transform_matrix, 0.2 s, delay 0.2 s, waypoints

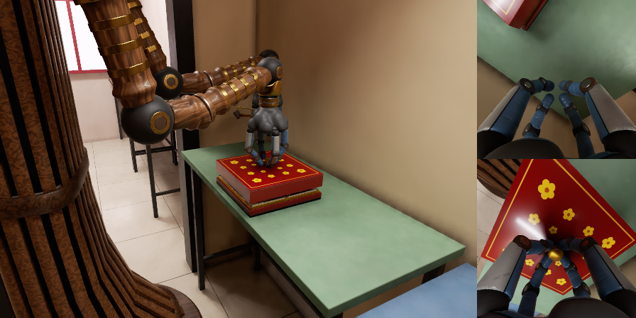R 533 -10 108, 0 0 -100, 100 1 0, 23, tips 0 -22 178, 20 0 178, 0 21 178, -22 0 178. L 650 279 121, 0 0 -100, -99 -14 0, 22, tips 0 21 179, 20 0 179, 0 -21 179, -20 0 179. Camera 164 -877 476, 28 89 -36, 95 -30 0
right matrix: -0.011 1.000 -0.001 0.533 1.000 0.011 0.000 -0.010 0.000 -0.001 -1.000 0.108; gripper: 0.023; thumb: 0.000 -0.022 0.178; index: 0.020 0.000 0.178; middle: 0.000 0.021 0.178; ring: -0.022 0.000 0.178
left matrix: 0.136 -0.991 -0.002 0.650 -0.991 -0.136 -0.002 0.279 0.001 0.002 -1.000 0.121; gripper: 0.022; thumb: 0.000 0.021 0.179; index: 0.020 0.000 0.179; middle: 0.000 -0.021 0.179; ring: -0.020 0.000 0.179

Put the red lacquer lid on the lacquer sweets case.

right matrix: -0.011 1.000 -0.001 0.531 1.000 0.011 0.000 -0.009 0.000 -0.001 -1.000 0.100; gripper: 0.009; thumb: 0.000 -0.001 0.165; index: -0.012 0.000 0.157; middle: 0.000 -0.012 0.157; ring: 0.011 0.000 0.157
left matrix: 0.142 -0.990 0.001 0.650 -0.990 -0.142 0.000 0.279 0.000 -0.001 -1.000 0.121; index: 0.020 0.000 0.178; middle: 0.000 -0.020 0.179
